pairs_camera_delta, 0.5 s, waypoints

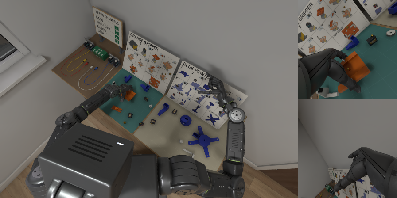R 266 -77 755, -88 -33 33, 38 -92 10, 60, tips 13 -10 103, 13 88 104, 5 37 63, -9 34 57, -18 32 54. L -152 -36 1130, 6 43 90, -61 73 -31, 81, tips 13 11 103, 20 -89 104, 5 -89 106, -9 -34 55, -18 -33 49. Base. Camera 1049, -4 -43 -90

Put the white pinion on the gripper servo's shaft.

R: position x=+0 y=+0 z=+0 rotation rx=+0.1 ry=+0.0 rz=+0.0 grip=-11 thumb thumb_x=+0 thumb_y=+9 thumb_z=+1 index index_x=+0 index_y=-9 index_z=+1 middle middle_x=+0 middle_y=+0 middle_z=-1 ring ring_x=+0 ring_y=+0 ring_z=-1 little little_x=+0 little_y=+1 little_z=-3 | L: position x=-1 y=-7 z=-15 thumb thumb_x=+0 thumb_y=-1 thumb_z=+1 index index_x=+0 index_y=+0 index_z=+0 middle middle_x=+0 middle_y=+0 middle_z=+0 ring ring_x=+0 ring_y=+0 ring_z=+0 little little_x=+0 little_y=+0 little_z=+0 | base forward=+0 left=+0 turn_left=+0.0
